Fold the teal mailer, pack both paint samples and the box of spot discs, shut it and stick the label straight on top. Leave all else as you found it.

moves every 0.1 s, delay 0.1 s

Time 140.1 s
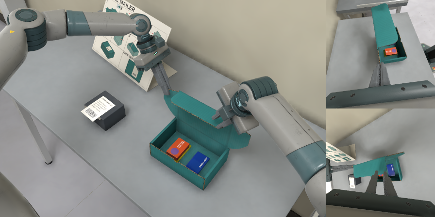C549 R538695409480588542548546426019e572632299 L500715458537587467436497423002e397639450

R527503493510461489500
R527502494510461488503
R526503494510461488500e500513500
R526503494511461488503
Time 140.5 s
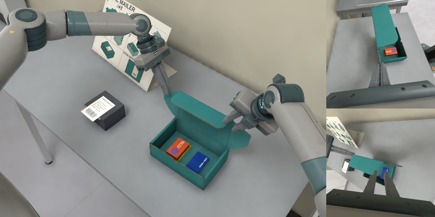C549 R547697408472587541579545459026e573638295 L500715458537587467436497423002e397639450

R526503494511461489500
R526503494511461489504
R526503494510461489500
R526503494510461488507
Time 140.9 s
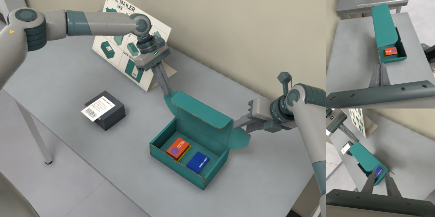C549 R556698406464585538593537503033e573642295 L500715458537587467436497423002e397639450

R526503494510461488500e494505520
R524503495510463489500e493503521
R517501496507473492500
R508501497504485495500
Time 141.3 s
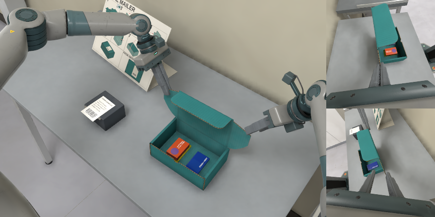C549 R565699405460586531586524546040e572644299 L500715458537587467436497423002e397639450

R502500498
hold
hold
hold
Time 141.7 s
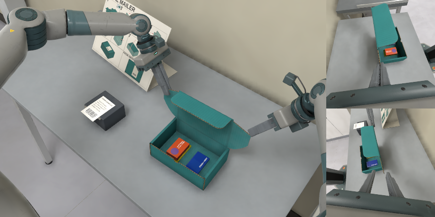C549 R566699404460586530582520553040e571644301 L500715458537587467436497423002e397639450

hold
hold
R498499500
R497499501
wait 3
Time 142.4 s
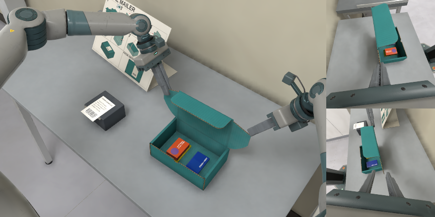C549 R566699405460587530582520553040e571644302 L500715458537587467436497423002e397639450

R494514506500499500500
R489529513501498499491
R484543519501497499500
R484543519501497499491
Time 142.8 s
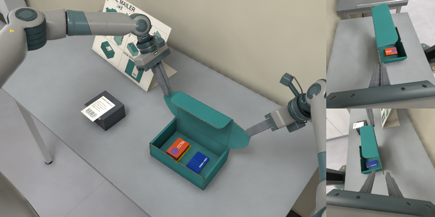C549 R564703406460587530582520554031e570646303 L500715458537587467436497423002e397639450

R488532514
R492517506500501500490 L499500498499498501510
R490504497496510503500 L498499496496488504500
R484499490491519506500e504496491 L497498493491477507500
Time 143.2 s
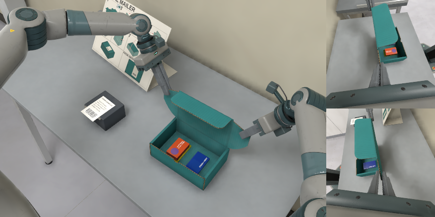C549 R560715412459587529581519556012e567653308 L500716458537587466437497423009e397639450

R478498487488527509500e506494487 L495495491488468510500
R474498488486530511500 L494495489487465512500
R475497492486531511500e502499495 L494496484486464512500e495485501
R478498497485531512500e500497500 L495496479485464513500e497484501
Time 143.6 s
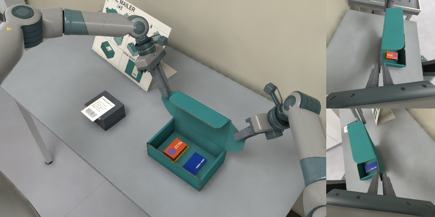C549 R555715408460587530590530532014e569651304 L499715456538587468463483409012e394636450

R481498500485532512500 L497497475484464513500e499483499
R484498502485532512500 L501497474484464513500
R484499504485532512500 L504498476484464513500
R485500505486531512500 L508499479484464513500
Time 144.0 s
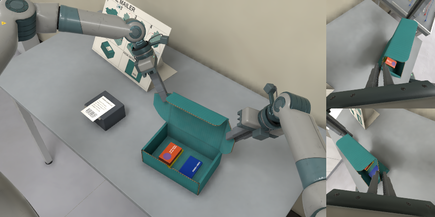C549 R548714408460587529590543493014e570649303 L497714450539587469505464407014e392630450

R486502506486531512500e497495510 L510499482483464513500
R487503506487530511500e497496508 L511499484483464513500
R487506500495524506500 L512498485483464513500
R486510493505516501500 L510500486485466511500
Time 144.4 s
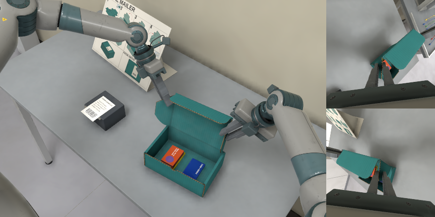C549 R544713410460586530575550457014e569647305 L500714444539587469546453425014e395625449

R485514485513508495500 L503504485494475502500e500486498
R484518481518503492500 L496509482503485491500e484487501
R484521481518500491500 L490514480510494485500e472494504
R484523483517498492500 L488518481512499482500e474499504
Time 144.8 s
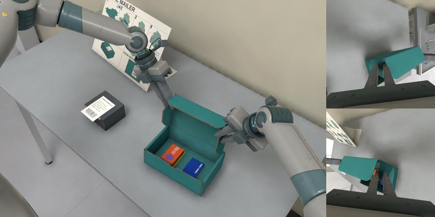C549 R540714408467583545570553452015e573648293 L502714440544586475568450447017e395619448

R486522486515498493500 L490519485511500484500e482501503
R489519490512498495500 L492518487509501487500e492500501
R493514492510499496500 L492515488506502490504e490511503
R493510493509498496500 L492513487505502491500e483525506
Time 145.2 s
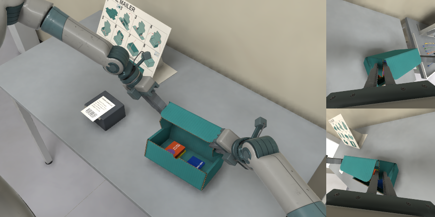C549 R537720403474576560575555464016e574653281 L499718435560579488559447439019e389616449

R493509493508499496500 L492512486504502491500
R493510493509499496500 L491514486505502490500
R493512493512498495500 L491518486507503488500
R493515493515497493500 L491522487510504485500
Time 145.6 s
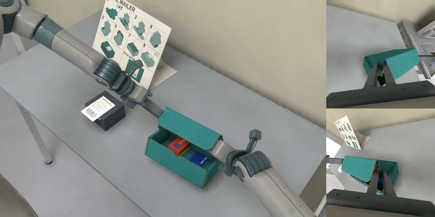C549 R535723401477571567579554470016e574657276 L497721432567574494553447434020e380627451

R493517493517497492500 L491525488512504483500
R492518493518497492500 L491526489513505481500
R493518492519497492507 L492527489514505481500
R493520493519496491500 L493530492515505481500
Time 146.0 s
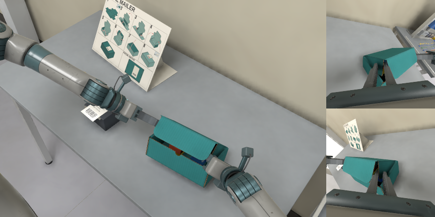C549 R533729398481560578584551482016e572668268 L494726428578562502542449425022e366653450

R495518495516496492500 L494528494512505485490
R497512497510498495500 L496520497507504490500
R498505498505499498515 L497509499503503495510
hold
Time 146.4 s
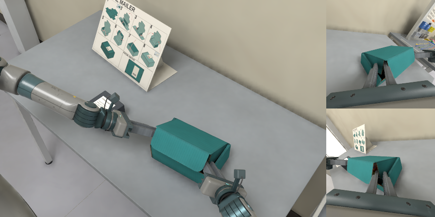C549 R531735396483547586589545493017e566682259 L493733426588547507531455416022e356675442

R501502499 L498504499
hold
hold
hold
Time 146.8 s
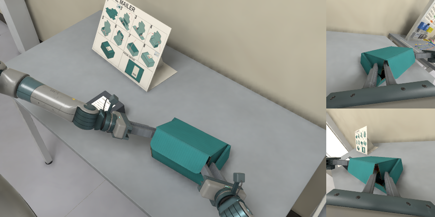C549 R531734396482545588589545496030e566683258 L493734426588546508531456416032e355676442

R501495492 L491495500
R504486477499499499500 L477486499501502500500
R507475463497500500500 L463474500500502502500e469464505
R509464455493501504500 L455461502498502504500
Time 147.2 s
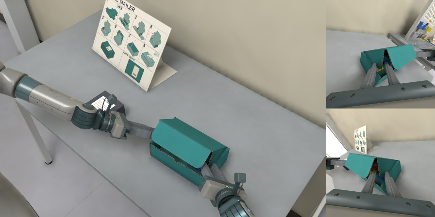C549 R532734394482546587589545495032e566681256 L490734426589546506529455416032e352675441

R505463464489504509500 L466454506495502506500
R499471483485508514500e514458503 L490454510492503508500e499438514
R492481502482512517503e512475524 L513457514491504508495e521442516
R490488513482514517500 L527460516491504509500e535447516
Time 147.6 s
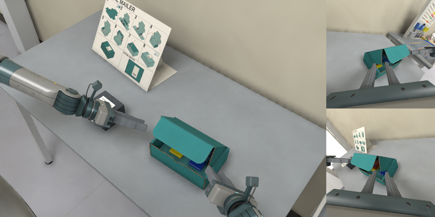C549 R534723383482553583585550487032e570667248 L479721427586551502530453417032e343657444

R489490517482514516500 L531462515492504508500
R489490515483514515503 L531463512493504508495
R489490513485513513500 L527470510494503507500
R491491510488512510500 L524480510495502506500
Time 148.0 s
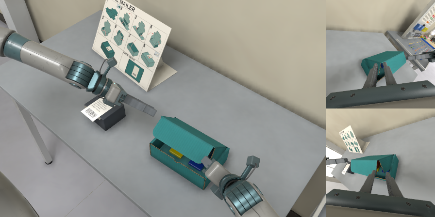C549 R531719388483566574571560463038e573663259 L488709432581558493530448420022e355639449

R492493509491510508500 L521489510495501505500e546447500
R494494508492509506500 L520494512496501504500
R494494508492509506500 L520495511497501504500e532482499
R494494508492509506500 L520496510497501504500e523503501
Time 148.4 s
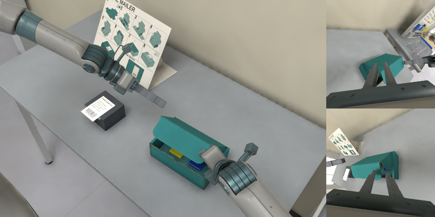C549 R529717391485573567559561447038e573662268 L496704436577562487531445423022e369621450

R492493510490511508504 L523505510495502506496e522526503
R489490516485517511500 L529524512493503508500e531549505
R486488521481524513505 L534544515490504511494e545563503
R483486525478529514500 L536558516489504512500
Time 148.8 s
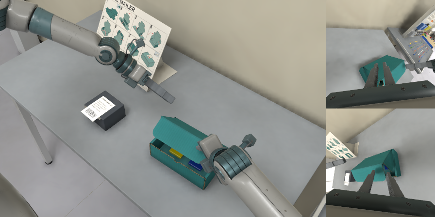C549 R527715394486579560546559433042e573661278 L503705440573566483534444424018e377625451

R483487525477531513503 L534565516489504512496
R483484524478531511500e484481572 L532564514490504512500
R483484522479530509503e481479568 L530561513491503512500
R484485520481530507500 L527556511492503511500
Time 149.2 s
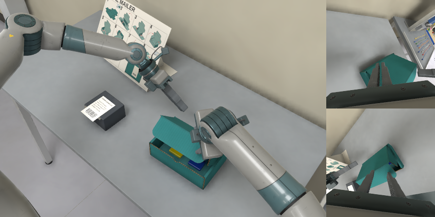C549 R522712402490589544516546413047e570657300 L514723446563572472537440429008e395646450

R485486520481529506503 L524550510494502510492
R485486522481531504500 L516536507496501507500
R484485523481533503506 L508520503
R482485524480535501500
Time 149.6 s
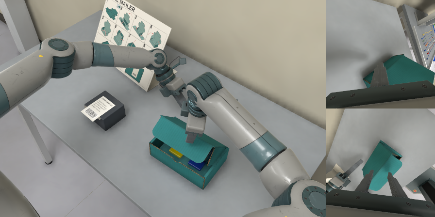C549 R517707410495597523478522405053e562650320 L524742450552576461542437434000e416661441

R482484524481535499500 L499500500
R485488518485526498500
R492493510492515498500
R498497502497506499500
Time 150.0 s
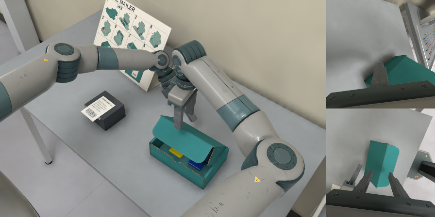C549 R511702418499600503444502417059e549644339 L524744451551577461543438435000e418662440

hold
hold
hold
hold
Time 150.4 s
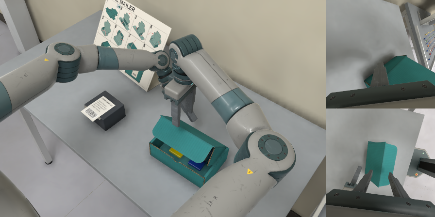C549 R511702418500600500439500421059e547643342 L524744451551577461543438435000e418662440

hold
L498499500
hold
hold
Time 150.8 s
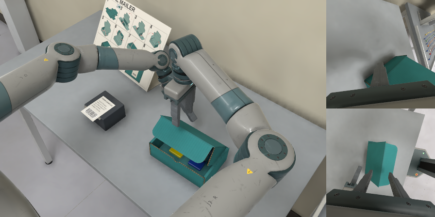C549 R511702419500600500439500420059e547643342 L524744451551577461543438435000e418662440

L498498499
hold
hold
hold
